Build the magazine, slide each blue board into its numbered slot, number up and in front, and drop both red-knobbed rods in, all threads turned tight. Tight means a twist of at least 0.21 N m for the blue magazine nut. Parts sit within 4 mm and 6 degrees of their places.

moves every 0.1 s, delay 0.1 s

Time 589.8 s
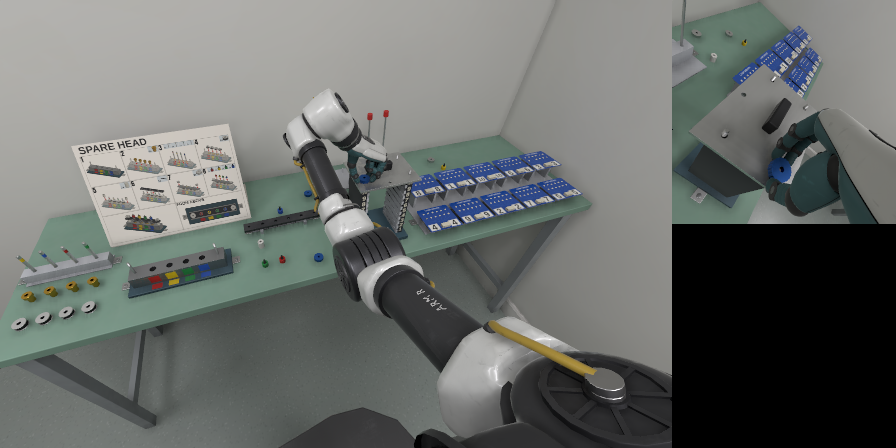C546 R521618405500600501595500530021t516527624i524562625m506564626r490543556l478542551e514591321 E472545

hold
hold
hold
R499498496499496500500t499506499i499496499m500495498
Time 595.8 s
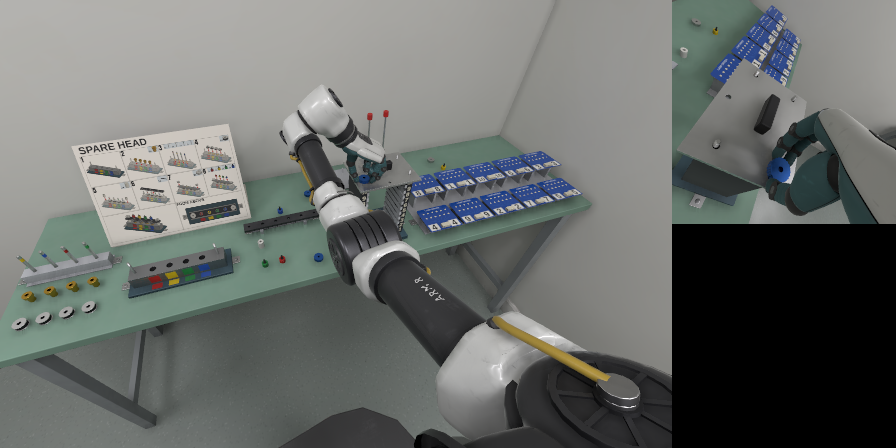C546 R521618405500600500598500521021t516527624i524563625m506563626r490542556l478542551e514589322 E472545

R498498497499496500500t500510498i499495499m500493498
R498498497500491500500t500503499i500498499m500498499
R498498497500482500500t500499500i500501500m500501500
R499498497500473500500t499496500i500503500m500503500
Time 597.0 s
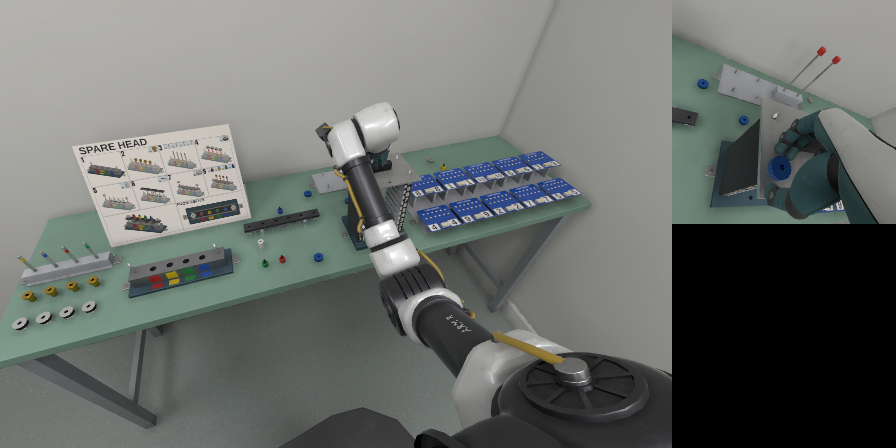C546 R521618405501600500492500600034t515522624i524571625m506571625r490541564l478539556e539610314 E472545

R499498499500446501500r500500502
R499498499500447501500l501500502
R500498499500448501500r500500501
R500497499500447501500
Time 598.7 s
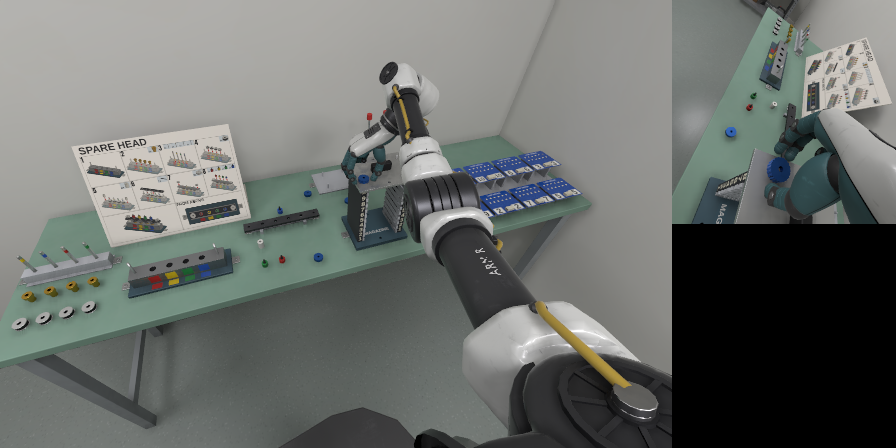C546 R520618405500600500401500489032t515523624i524570625m506570625r490540566l479539559e541577332 E472545

R500498497t500504500i500495500m500496500
Rt500499500i500495500m500496500
R500499497500503500500i500495500m500496500
R500499498500512500500i500499500m500495500
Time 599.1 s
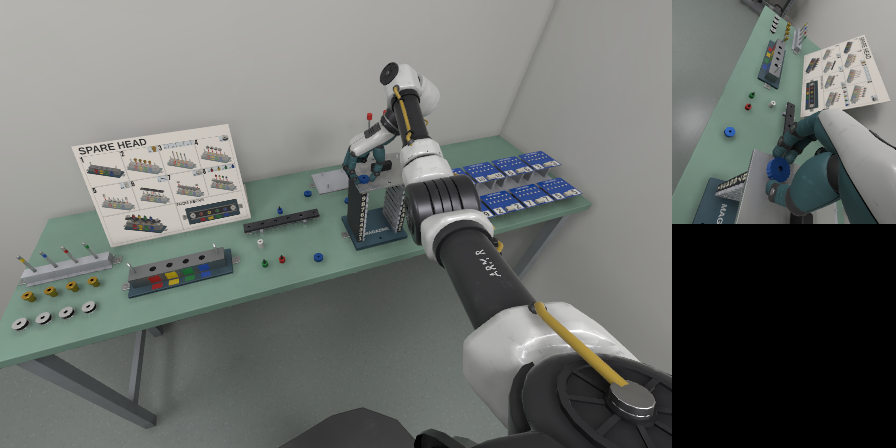C546 R520618405500600500400500491024t515525624i524564626m506565625r490540566l479539559e542579331 E472545

R501499498500522500500m500495500
R501498497500533500500t500506499i499497499m500499499
R500498497500540500500t501511498i499493498m500497498r500500497l500500498
R500498498500546500500t501515497i499491498m499494497
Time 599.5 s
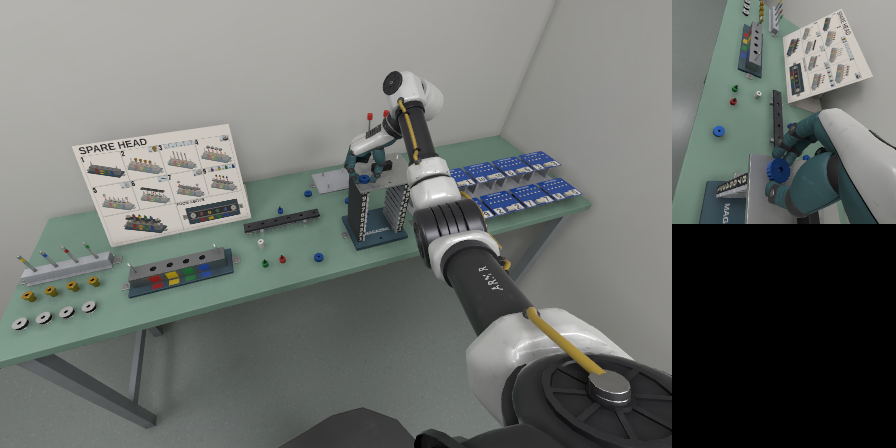C546 R521618405500600500403500525023t515526624i524563626m506564626r490540566l479539559e550594324 E472545

R500498498500550500500m499492497r500500497l501500497
R499498498500553500500i499491498m499491497r500500497
R499498498500554500500i498490497r500500497l501501498
R500498498500555500500t502512497r500500497l500500498
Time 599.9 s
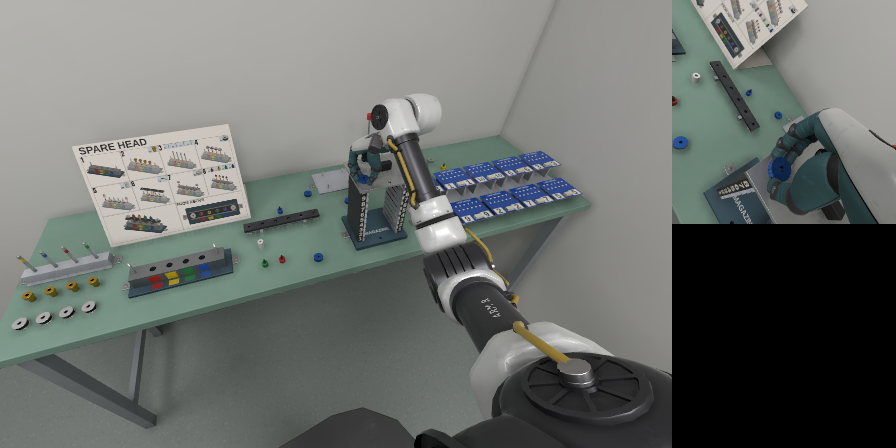C546 R520618405500600500441500581021t514528624i524563626m506565626r490540562l479539556e549607316 E472545

R500498498500554500500r500500497l500500498
R500499498500554499500
R500498498500555499500r500501497l500501498
R500498498499555499500
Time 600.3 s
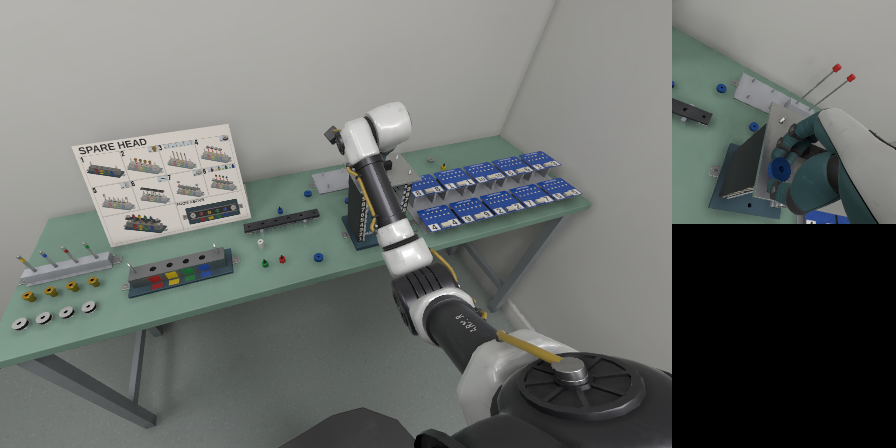C546 R521618405499600501511499599020t515528624i524563626m506564625r490540559l479540554e533610313 E472545

R500499497499554499500
R499498497499554499500r499501498l500501499
R499498497499554499500
R499498497499549499500
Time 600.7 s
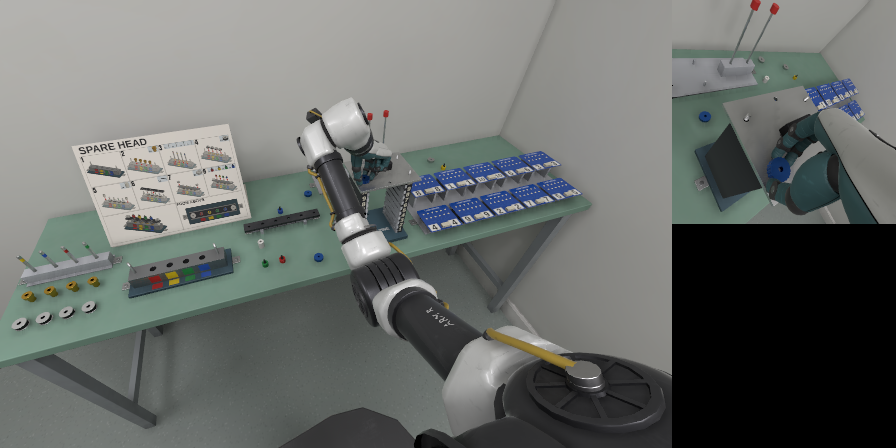C546 R521618405499600501576500565020t515528624i524563626m506564625r490542557l478541552e518600317 E472545

R499498497499540499500m500493497r500502499l500501499
R499498497499527500500t501511497i499491497m500494497
R499498497499513500500t501513496
hold
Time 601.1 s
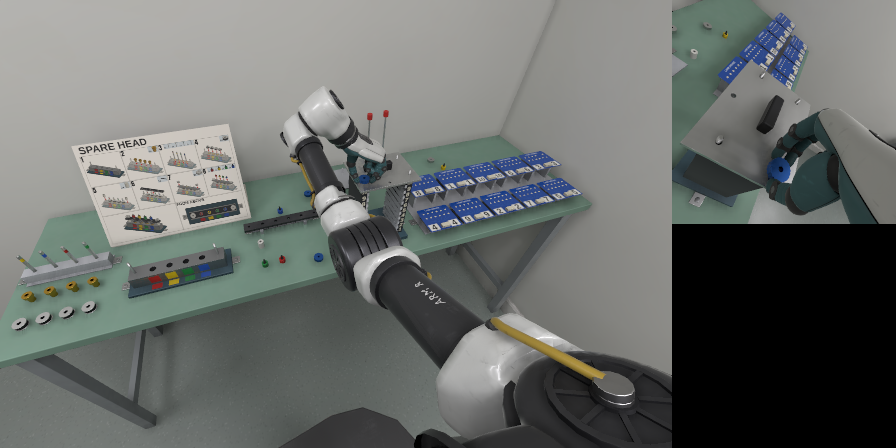C546 R521618405500600500597500523021t515527624i524562626m506563625r490543556l478542551e514589322 E472545

Ri498491497
hold
Rt501510498i498493498m500495499
R499498497500496500500t500503499i500498499m500498499
R499498497500491500500t500499500i500501500m500501500
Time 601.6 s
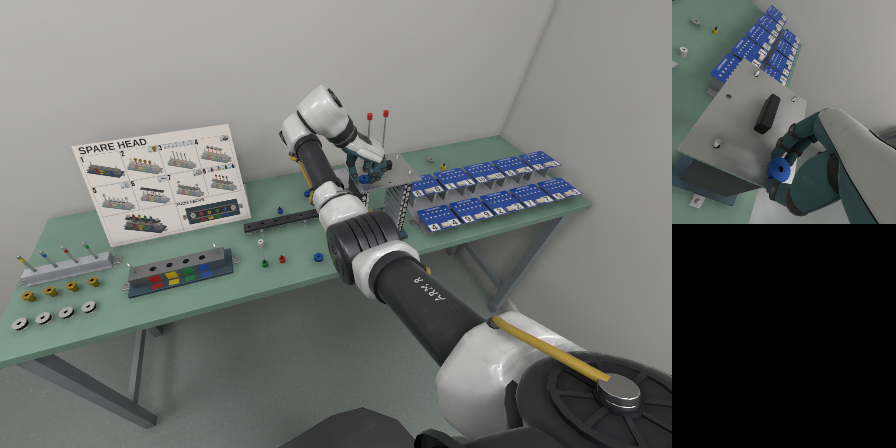C546 R521618405501600500597499522021t515527624i524563626m506564625r490543556l478542551e513589322 E472545

R499498497499482500500t500497500i500503500m500503500
R499498498499474500500t500495500i500504500m500505500
R499498498500463501500t500494500i499507499m500506499r500498504l501498503
R500498499500453501500t500498500i499507499m500504500l501497504
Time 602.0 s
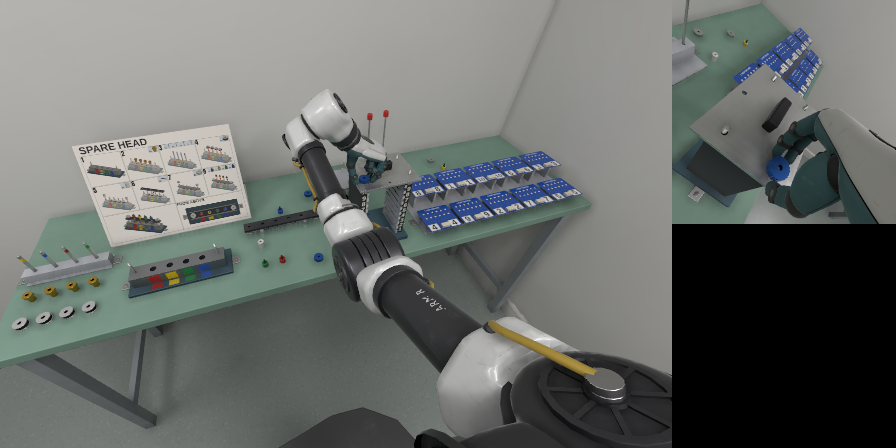C546 R521618405500600500585500553031t515523624i525568626m506569625r490543556l478542551e517599318 E472545

R500498499500447500500i499504500r500498507l500498504
R500498499501446500500i500500501r500500504l501498503
R500498498501447500500i500498500r500500502l501498503
R500498498500447500500r500500502l501499503
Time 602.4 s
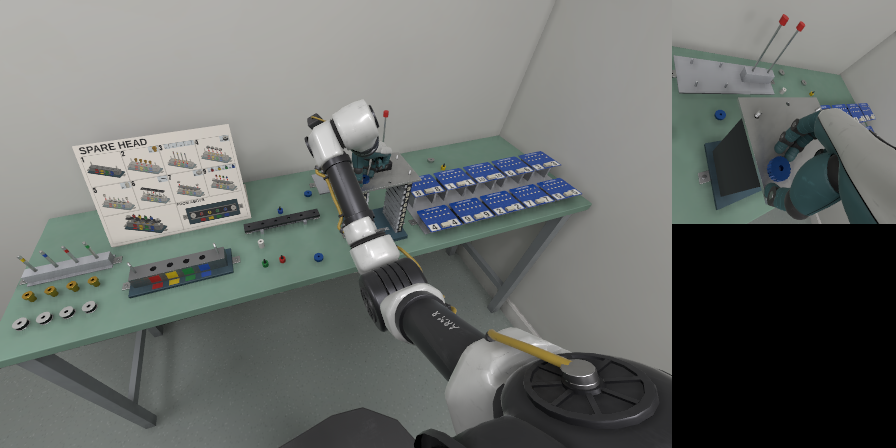C546 R521618405500600500528500596033t515523624i524571626m506571625r490541562l479539556e530609313 E472545

R499498498500447500500r500500502
R499498499500447500500
R499498499500447501500r500500502l500500501
R500498499500447501500
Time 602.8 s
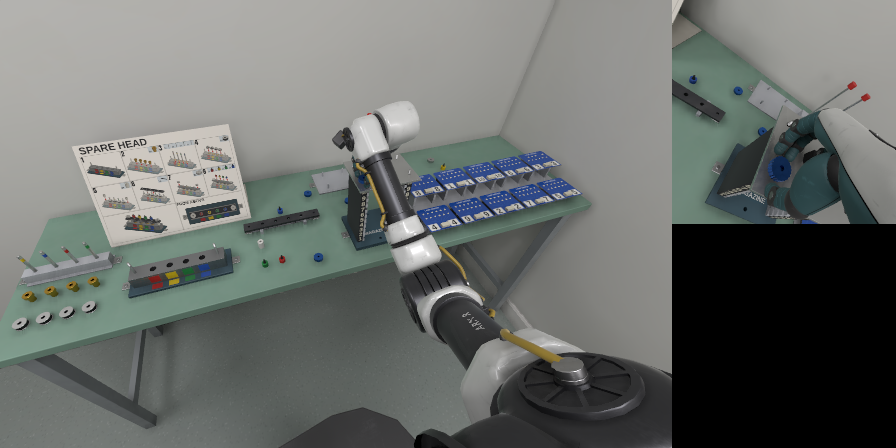C546 R520618405501600500456500590033t515523624i524570625m506571625r490541564l479538558e547608315 E472545

R500498499500447501500r500499501l500501501
R500497499500447501500r500499501
R500497499499451501500
R500498498500456501500
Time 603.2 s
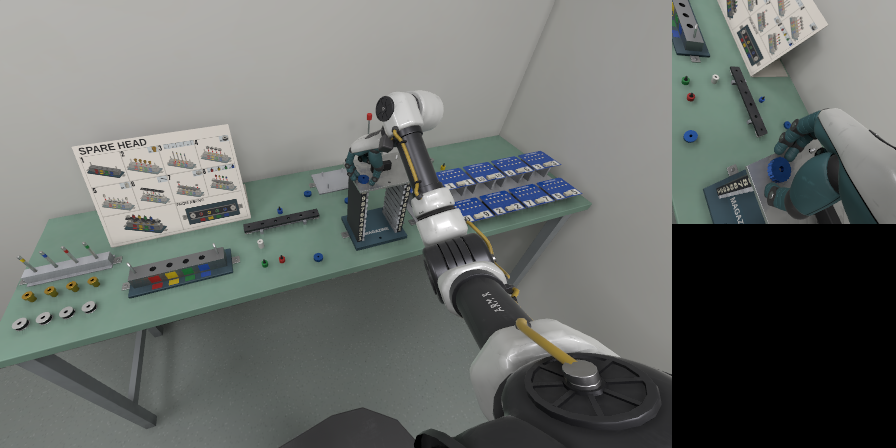C546 R520618405500600500408500540033t515523624i524570625m506571625r490540566l479539559e550596323 E472545

R499498498500462500500
R499498498500468500500
R499497498500474500500
R500497497500484500500
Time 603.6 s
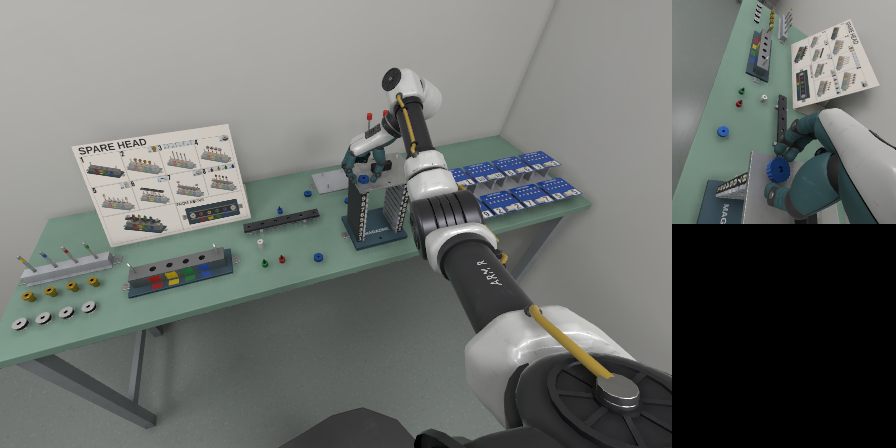C546 R520618405499600500400499495033t515523624i524570625m506571625r490540566l479539559e543580331 E472545

R500497497
hold
hold
Rm500499500
R499498497501501500500t500504500i500496500m500495500
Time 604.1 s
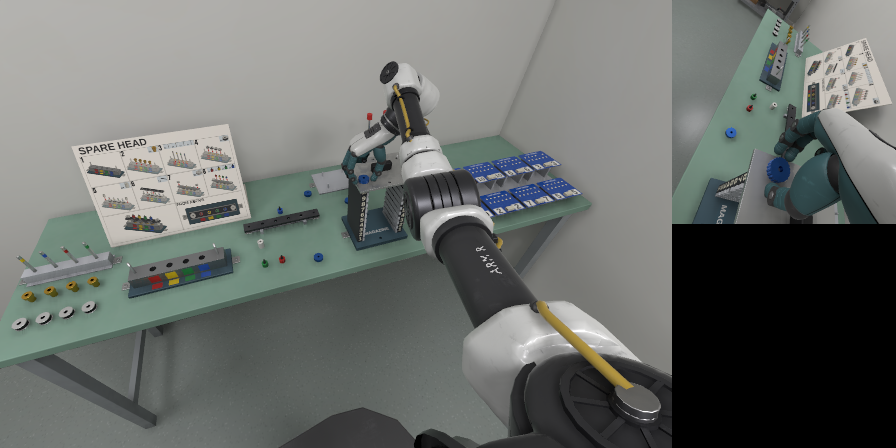C546 R521618405499600500401499489033t515523624i524570625m506571625r490540566l479539559e541576332 E472545

hold
R500498497500501500500i500496500m500495500
R500498498500502500500t500499500i500496500m500495500
Ri500496500m500495500
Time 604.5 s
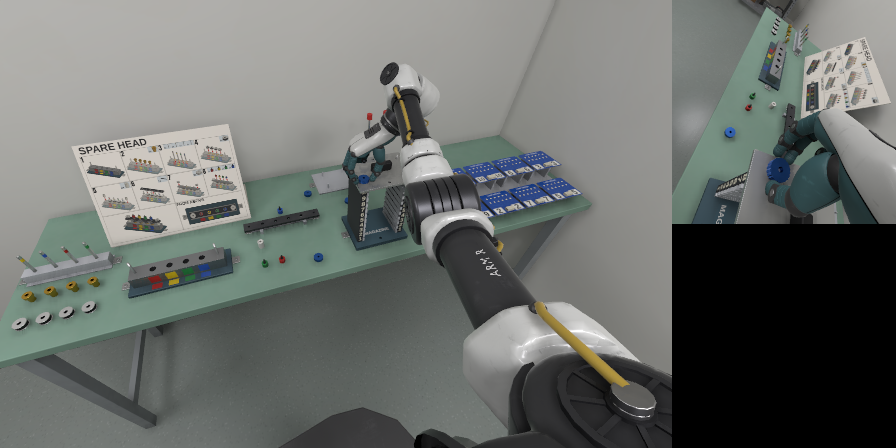C546 R521618405499600500400499490025t515525624i524566625m506565625r490540566l479539559e542578332 E472545

R499499498500503500500i500496500m500499500
R500498498500512500500i500495500
R501498498500522499500t500504500i500499500m500497499
R501499497500532500500t500510498i499497499m500495498r500500498l500500498
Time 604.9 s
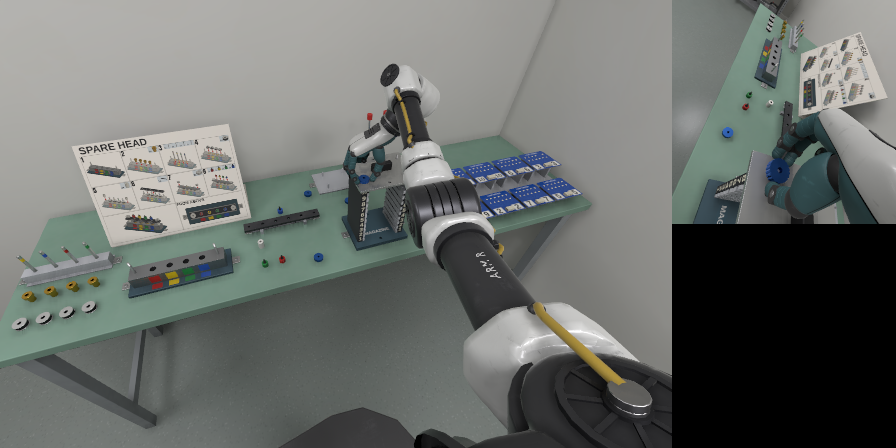C546 R521618405500600500400500501025t515524624i524563626m506564626r490540566l479539559e545586329 E472545

R500499497500539500500t501514497i499494498m500492497r500500497l501500497
R500499497500546500500i499494498m500492497
R500498498500550500500r500500497l501501497
R499498498500553500500r500500497
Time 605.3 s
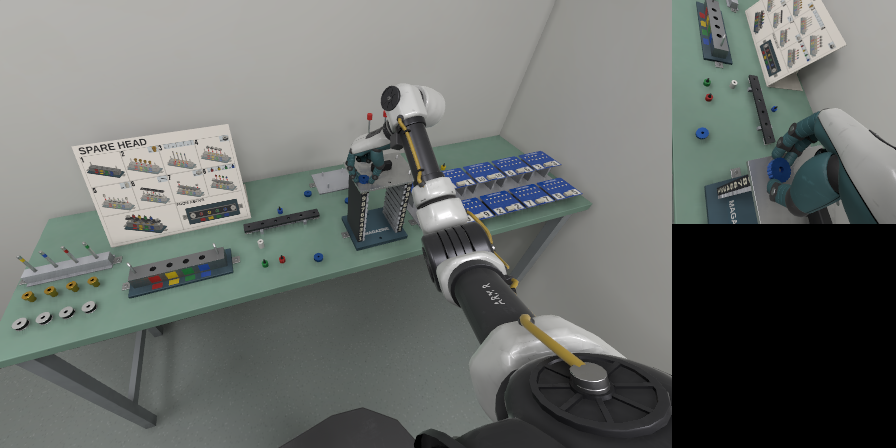C546 R521618405500600500416500554021t514528624i524563625m506564626r490540563l479539557e552601320 E472545

R499498498500553500500l500500498
R499498498500554500500m500491496r500500497l500500498
R499498498500554499500
R499498497500555499500r500501497l500501498
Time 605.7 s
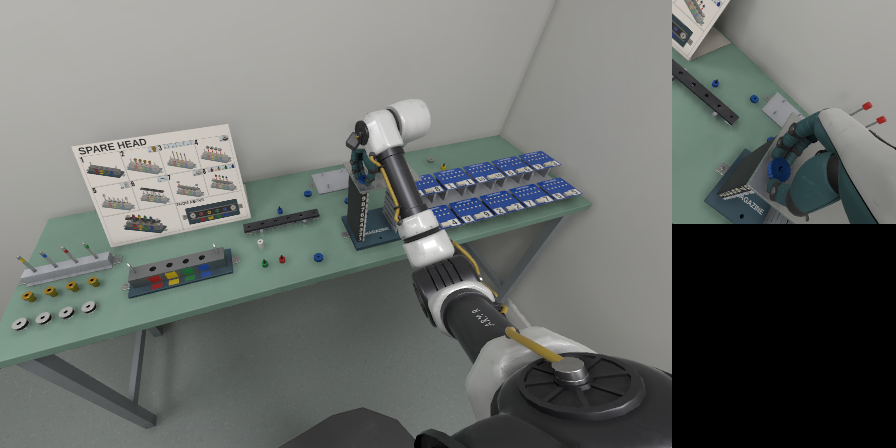C546 R520618405499600500473500596021t515528624i524563625m506564626r490540560l479540554e542610314 E472545

R499498497500554499500
R499498497500554499500
R499498497499554499500r499501498l500501499
R499498497499554499500
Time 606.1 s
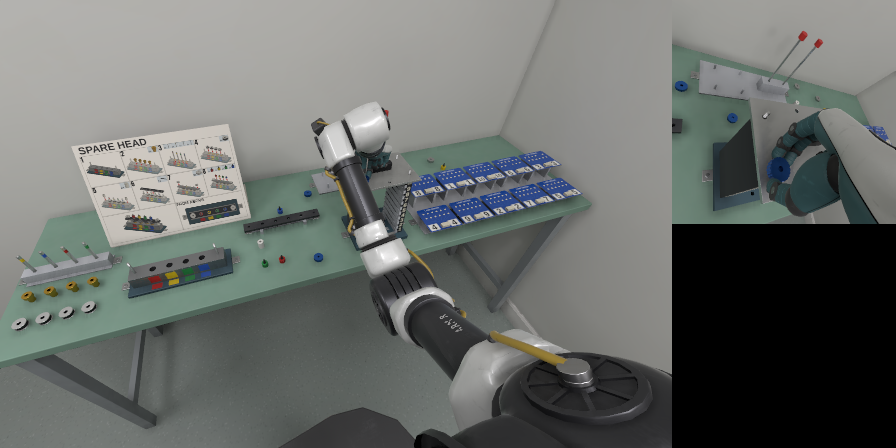C546 R521618405499600501545500590021t515528624i524563625m507564625r490541558l479541552e525607314 E472545

R498498498499554499500
R498498497500549499500r500502499l500500499
R498498497500541499500
R498498497499527499500
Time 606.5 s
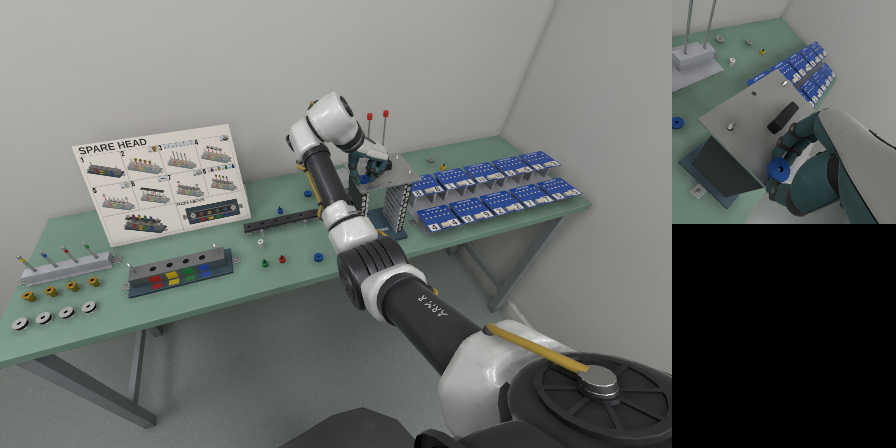C546 R521618405500600501592500540021t516528624i524563625m507563625r490542556l478542551e515594320 E472545

R499497497499513499500
hold
hold
R498498498500496500500t501508498i499495499m499494498
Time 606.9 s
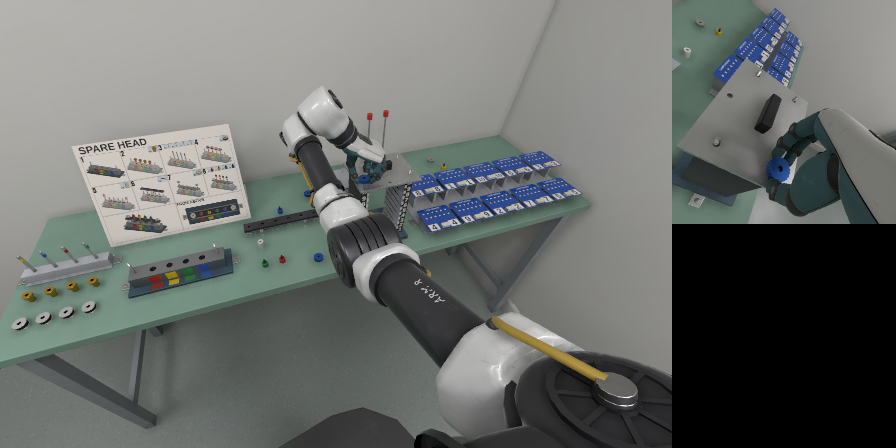C546 R521618404501600500597499523021t516527624i524563625m507563625r490543556l478542551e514590322 E472545

R498498498500491500500t500503499i500498499m500498499
R498498498499482500500t500499500i500501500m500501500
R499498498499474500500t500496500i500503500m501503500
R499498498500463501500t499495500i500504500m500504500
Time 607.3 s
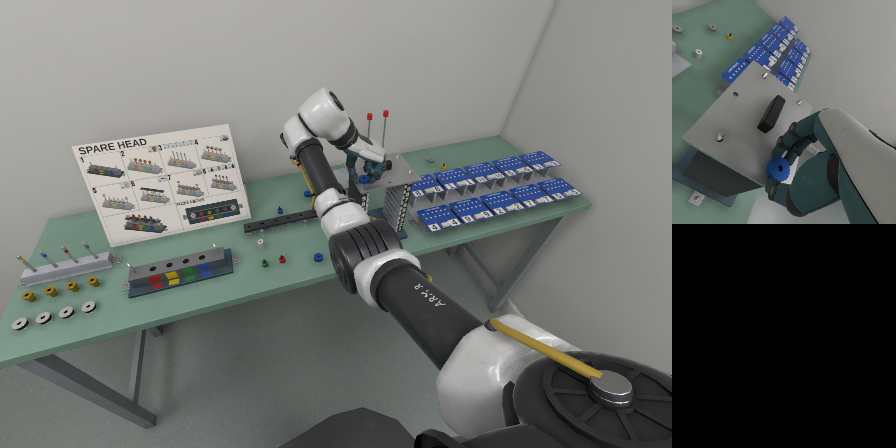C546 R521618405501600500592499539023t516527624i525565626m506565626r490543556l478542551e516596319 E472545

R499498498500453501500
R500498498500448500500t500499500m500502500
R501498499501447500500t500501500
R500498499501448500500i500502500m500502500r500499501l500500501
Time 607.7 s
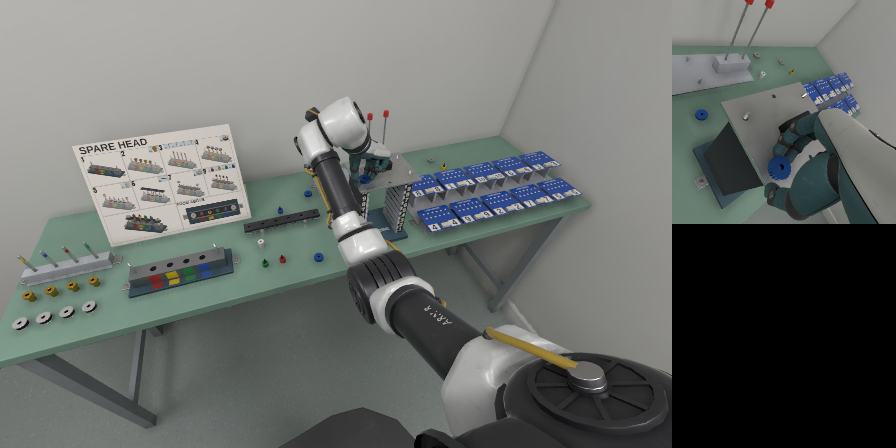C546 R521618405500600500551500586031t516523624i525569626m507569626r490543556l478542551e527608314 E472545

R499498499501447500500i499502500r500498504l500499504
R499498498500448500500t499499501r500499503l501497504
R500498498500448500500r500499506l500499504
R500497499500448500500l500500502
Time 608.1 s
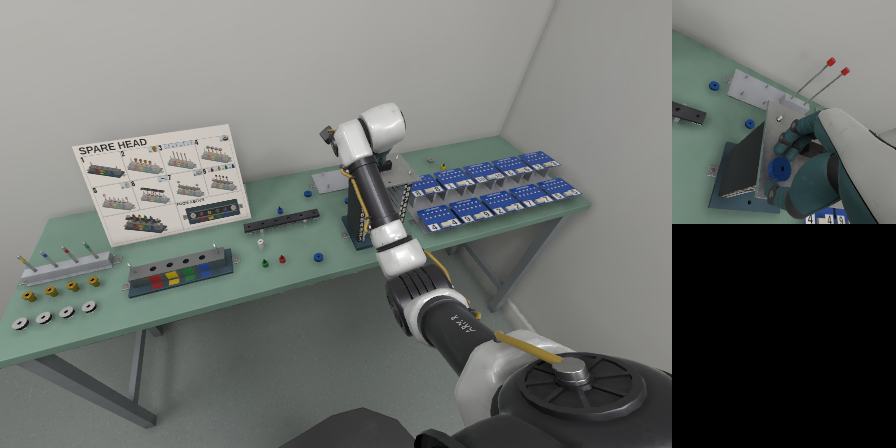C546 R520618405501600500481500598032t515523624i524571626m507570626r490542559l478539554e543609314 E472545

R500498499500447501500r500500502l501500502
R500498499499447501500r500500502l501500502
R500497499499448501500r500500502
R500497499500452501500l500500502
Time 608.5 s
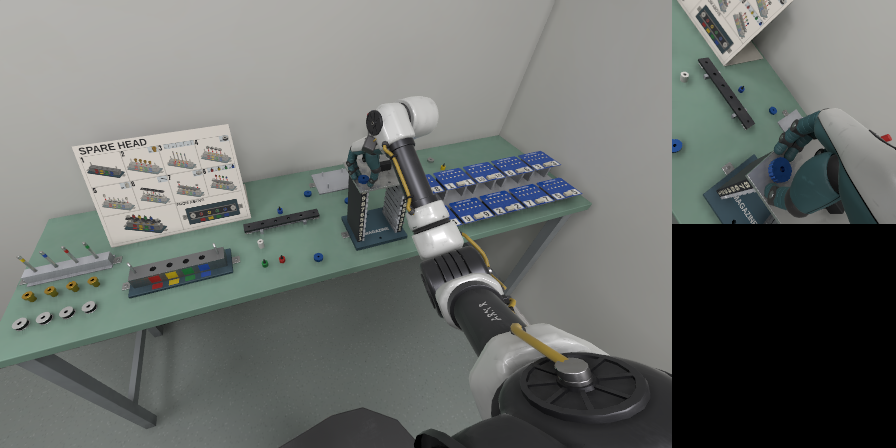C546 R520618405501600500421501561033t515522625i524571626m507570626r490541563l479540557e551599321 E472545

R500497499500457501500r500500502l500500502
R500498498500461500500
R499497498500467500500r500499501
R499498498501474500500r500499501
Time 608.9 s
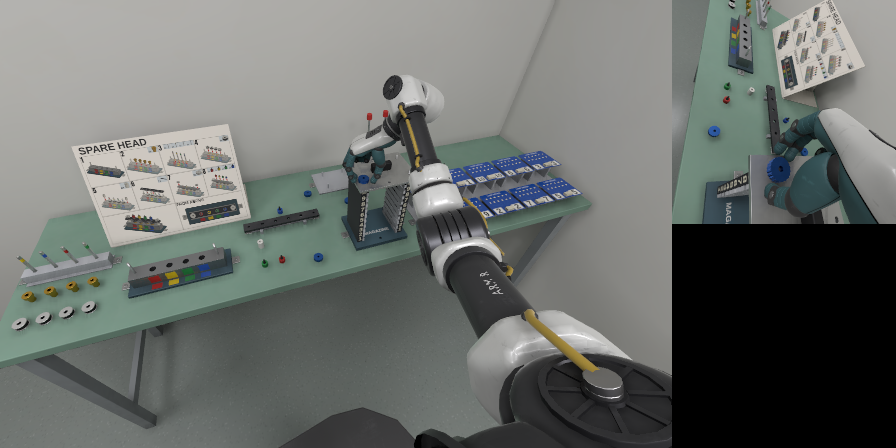C546 R520618405500600500400500507033t515522625i524571626m507570626r490541565l478540559e544584330 E472545

R499497497501485500500
hold
R501498497
hold
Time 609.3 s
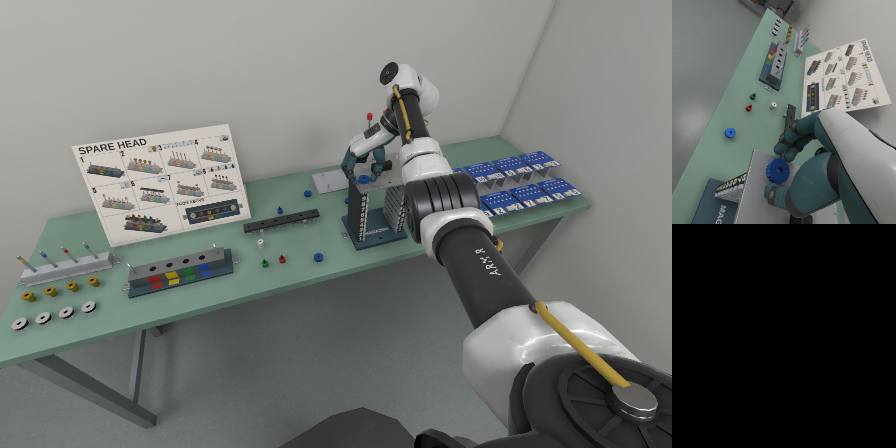C546 R520618405499600500401500489033t515522625i524571626m507570626r490540566l478540559e541578332 E472545

Rt500504500i500497500m500497500
Rt500507500i500494500m500494500
R499498498500501500500
Rt500506500i500494500m500494500
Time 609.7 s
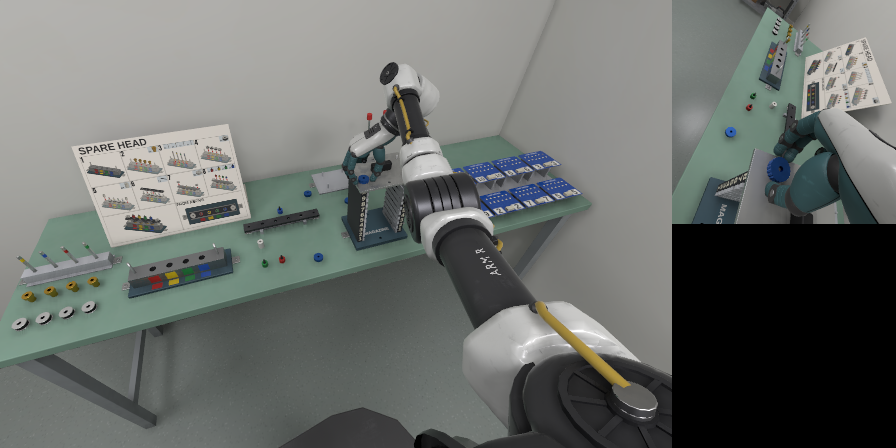C546 R521618405500600500401500489025t515526625i524567626m507567626r490540566l478540559e541578332 E472545

R499498497500501500500t500501500i500494500m500494500
R499498497500501500500t500504499i500498500m500498499
R500498497500502500500t501511497i499497499m500497498r500500498l501500499
R501499498500509500500t501517495i499496498m499495497r500500497l501500497
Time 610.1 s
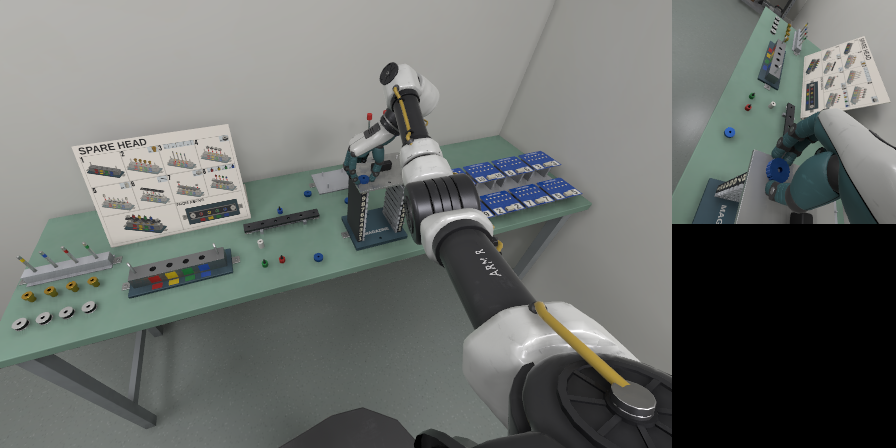C546 R520618405500600500400500491023t515526625i524564626m507564626r490540566l478540559e542579332 E472545

R500498498500519500500t502518495i499494498m499493497
R499498498500530500500i499492497m499492497r500500497
R499498498500537500500r500500497l500500498
R499498498500543500500m500492497l500500498
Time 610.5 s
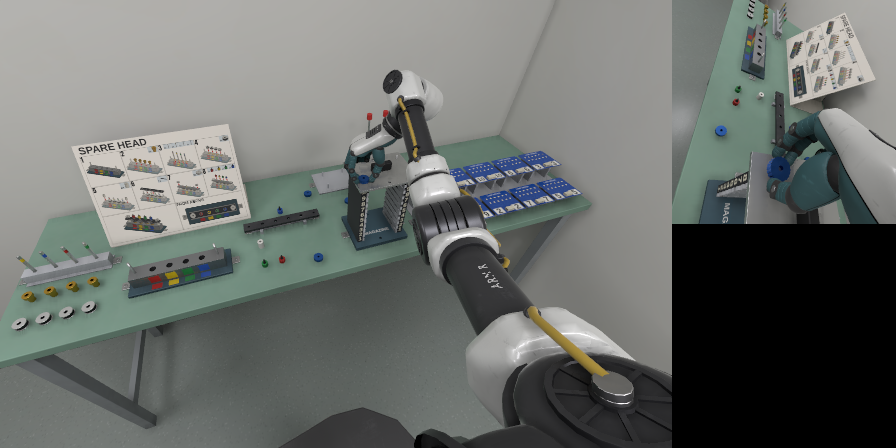C546 R521618405500600500402500520020t515528625i524564625m506564625r490540563l479540556e549593325 E472545

R499498498500548500500r500500497l500500498
R499498498500551500500r500500497l500501498
R499498498500553500500
R499498498500554500500r500501498l500501498
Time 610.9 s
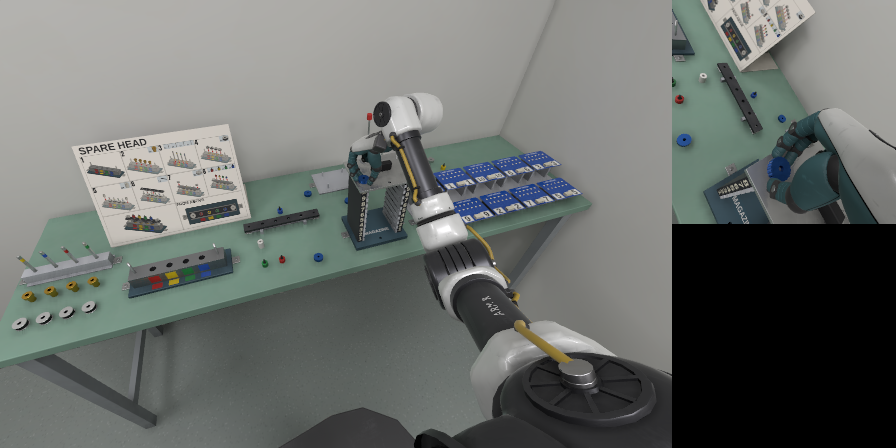C546 R521618405500600500435500576020t515529625i524564625m506564625r490540559l479540553e550606317 E472545

R499498498500555500500
R499498498500555500500
R499498498500555499500r500501499l500501499
R499498498499554499500
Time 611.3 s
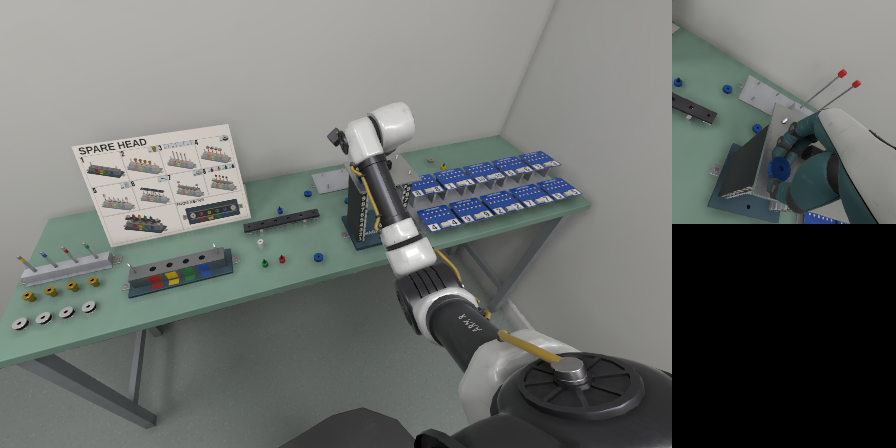C546 R521618405499600501505499600020t515529625i524564625m506564625r490541558l478541552e534610313 E472545

R499498498499554499500
R499498498499555499500r499501499
R499498498499555499500
R499497498499552499500
